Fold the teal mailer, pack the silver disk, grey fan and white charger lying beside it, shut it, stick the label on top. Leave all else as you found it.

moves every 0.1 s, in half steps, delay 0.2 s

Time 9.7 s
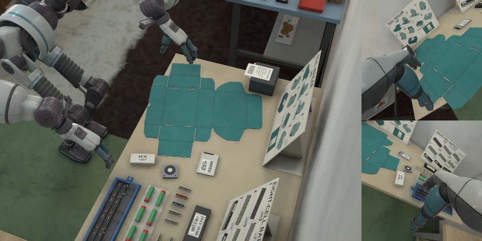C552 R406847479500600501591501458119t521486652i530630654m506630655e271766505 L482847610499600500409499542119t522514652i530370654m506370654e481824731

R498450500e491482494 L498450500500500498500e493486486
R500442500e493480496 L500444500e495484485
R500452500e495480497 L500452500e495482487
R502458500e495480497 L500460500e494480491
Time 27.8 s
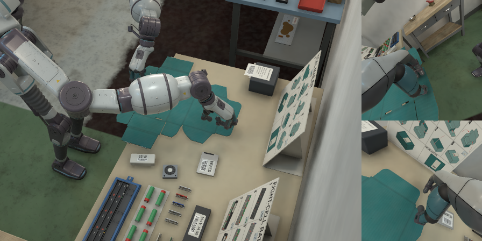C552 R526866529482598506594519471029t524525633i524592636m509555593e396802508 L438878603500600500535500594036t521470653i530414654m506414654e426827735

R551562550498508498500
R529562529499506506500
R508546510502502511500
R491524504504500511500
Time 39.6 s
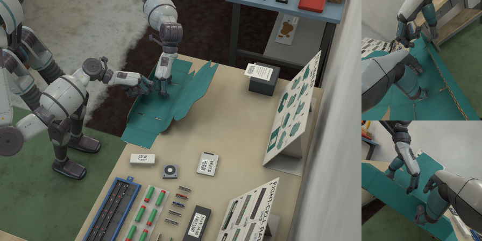C552 R448866568547588491586452483028t525524633i525592635m509554593e324839489 L469877589510599496528501596056t521480653i530403654m506403655e435827719

R460492516504500511500
R431500526503500513500t500499501e478498495 Li501499501
R428516523503502515500e472500496
R441524488505506524500e477486485
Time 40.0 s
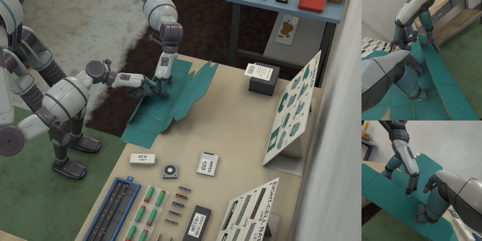C552 R449866568548587490586451483026t524526631i525592635m509554593e323839490 L469877589510599495528502596056t521480653i530404655m506403655e435827719

R456526446509512535500t500499501e484466468 Li501499500
R463528425510516541500e490454461 Lt502500501
R464528421511516543500
R461530422512516541500
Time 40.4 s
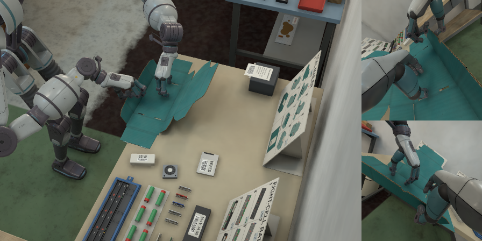C552 R435870566533594493591467477027t524525632i525592635m509554593e318836486 L469877589510599495528502596056t521480653i530404655m506403655e435827719

R471530426511514537500
R516518442508510522500
R566504459e543494499
R593496475e565506510
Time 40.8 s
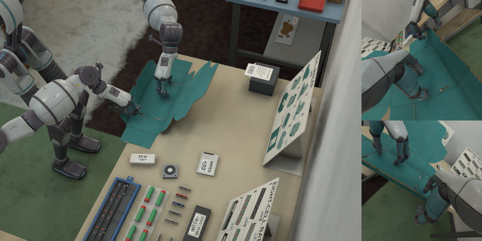C552 R425877550504600499594496465028t524525633i525592635m509554593e314826479 L469877589510599496528501596056t521480654i530404655m506403655e435827719

R599492488500500502500e574514520
R590492517e579524533
R576494539e578528539
R546498532 Lt501500500
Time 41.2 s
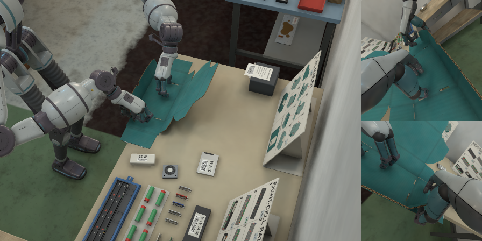C552 R441876544500600500593500463028t524524633i525592635m509554593e326827481 L469877588510599496528501596056t521480654i530404655m506403655e435827719

hold
Rt501500500
hold
Rt502500500 Li501499500
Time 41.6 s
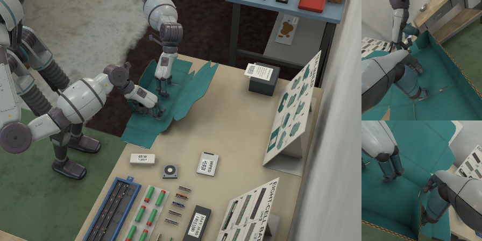C552 R452875549500600500593500464028t523524633i525592635m509554593e337831486 L469877589510599496528501596056t522480653i530404655m506403655e435827719

hold
hold
R502504498
hold
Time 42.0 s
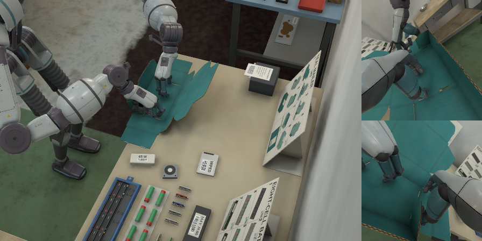C552 R451875549500600500593500464028t524524633i525592635m509554593e337831486 L469877589510599496528501596056t521480653i530404654m506403655e435827719

hold
hold
R508504540
R511506574 Lt501501500
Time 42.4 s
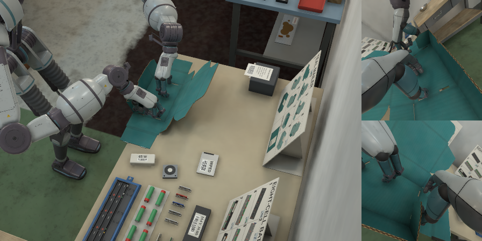C552 R451875549500600500593500464028t524524633i525592635m509554593e336831486 L469877589510599496528501596056t521480653i530404654m506403655e435827719

R505514573
R496522548t501499501
R487526534e503516515
R484522527 Li501500501
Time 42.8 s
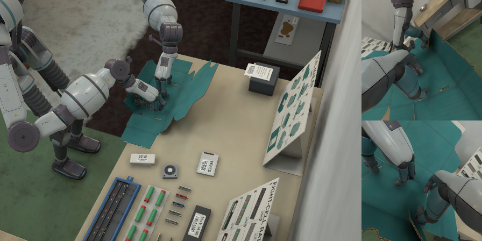C552 R452877560500600500593500464028t525524633i525592635m509554593e342836492 L469877589510599496528501596056t521480653i530404654m506403655e435827719

R490516516
R499506504t501499500
R515488479
R525474450 Lt501500501
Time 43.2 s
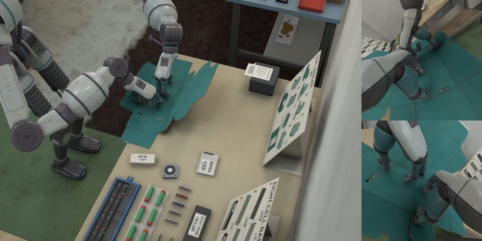C552 R449880566500600500593500463028t524524634i525592635m509554593e342839494 L469877588510599495528502596056t521481653i530405655m506403655e435827719

R515476419505500497500
R494488403511500496500e431452440
R482498392518500494500t499500499e410446434
R484502392522500490500e403444438 Li501499500
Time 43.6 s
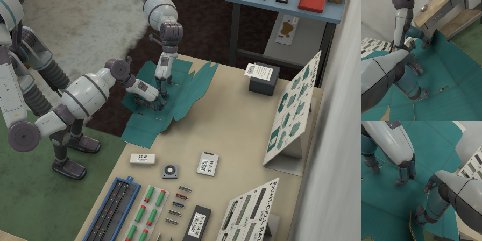C552 R452876557500600501593500464029t525524634i525592635m509554593e340834490 L469877589510599495528502596056t521480653i530404655m506403655e435827719

R496512393524500491500t499500500e412448451
R518510395525500489500e438454464
R554516419520500492500e486480487
R579518454516500493500e533508509
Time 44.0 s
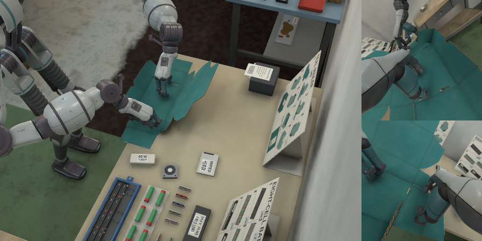C552 R449876534506599515593500464029t524524633i525592635m509554593e321823477 L469877588510599496527501596056t521480653i530404655m506403655e435827719

R578514508e552528523
R548512553e547536530
R493502564498502500500e511524517 Lt501500500
R444494553494502501500
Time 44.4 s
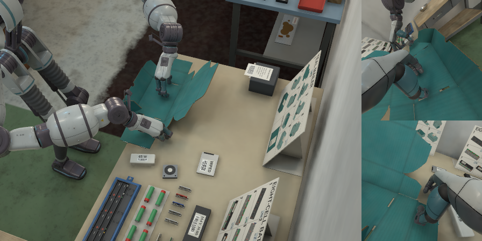C552 R462879525510596527593500464029t524524633i525592635m509554593e325823478 L469877588510599496527501596056t522480654i530404655m506403655e435827719

R421492553487500503500 Li500499500
R427490562482498508500i500499500m500501500
R453490576477500511500
R481494588473500513500e565534538
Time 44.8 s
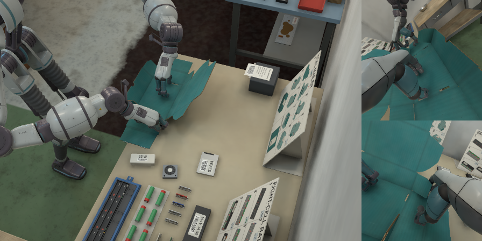C552 R454878537510597522593499463029t524524633i524593635m509554593e322826479 L469877588510599496528501596056t521481653i530404654m506403655e435827719

R518498590475500511500e597540553
R545498577479500510500i500499500e608538560
R548512555e583530550
R542520532495498503500t501500500
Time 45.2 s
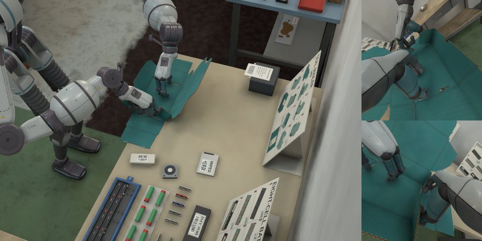C552 R449875553503600505593499463029t523524633i524592635m509555593e333832486 L469877589510599496528501596056t521480653i530404654m506403655e435827719

R538526514
R535524509
R523516505 Li501499501
R506500499
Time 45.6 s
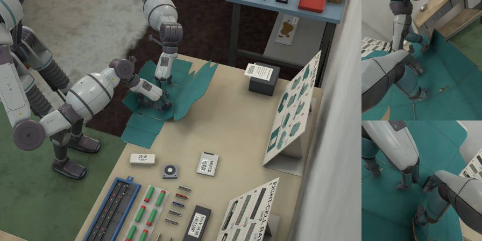C552 R457879561500600500593500463029t524524633i525591635m509555593e346837494 L469877589510599496528501596056t521480653i530404654m506403655e435827719

R482464490
R461430480i500501500
R457414462e475456454
R460416447500502500500e468448446
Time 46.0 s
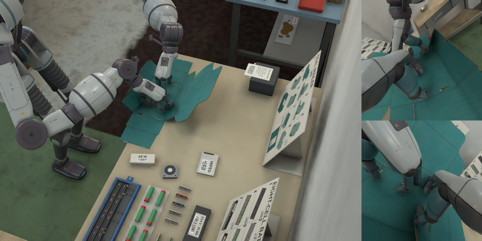C552 R458877561500600500593500464029t524524633i525591635m509555593e346837494 L469877589510599496528502596056t521480653i530404655m506403655e435827719

R454432437498506491500 Lt502501500
R439456432496512481500
R425478431493518474500
R418492432490520471500e378466458
